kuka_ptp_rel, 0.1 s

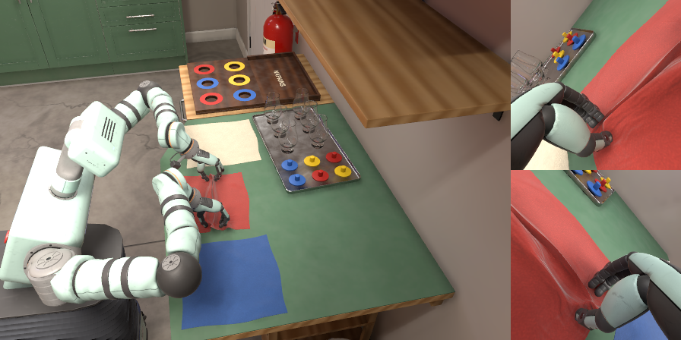R joints 126 52 -76 124 105 -113 136, 536 -28 12, 1 0 -100, 100 0 1, 29, tips 13 19 104, 18 62 105, 4 60 105. L joints 109 79 -62 134 101 -105 115, 545 166 12, 2 0 -100, -100 0 -2, 14, tips 13 -29 103, 17 -55 105, 4 -57 105. Torso joints 32. Base. Camera 521 -886 943, 12 75 -65, 99 -16 0

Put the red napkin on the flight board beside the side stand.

R: GRIP(19.5)
R: SET_thumb({thumb_x 0.5, thumb_y 7.5, thumb_z -1.5})
R: SET_index({index_x 0.0, index_y -4.0, index_z -1.0})
R: SET_middle({middle_x 0.4, middle_y -2.0, middle_z -0.5})
L: GRIP(20.6)
L: SET_thumb({thumb_x 0.0, thumb_y 2.1, thumb_z 0.1})
